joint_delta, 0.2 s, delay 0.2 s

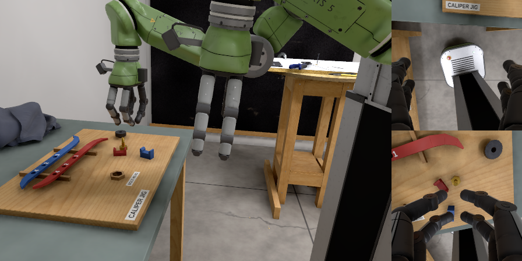R joints 6 -8 33 86 124 144 -123, 462 -231 102, 1 1 -100, -49 -87 -2, 17, tips 18 -20 145, 18 13 144, -18 13 144, -18 -13 144. L joints -24 -57 72 103 125 147 -137, 303 80 195, 6 -10 -99, -23 -97 9, 126, tips 18 74 147, 18 -74 147, -18 -74 147, -18 74 147. Torso joints 791. Base. Camera 396 509 349, -14 -93 -35, -99 13 4

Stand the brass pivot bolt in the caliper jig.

R493523457487533449547509t500499501i500508503m500508503r500492503 B500500500
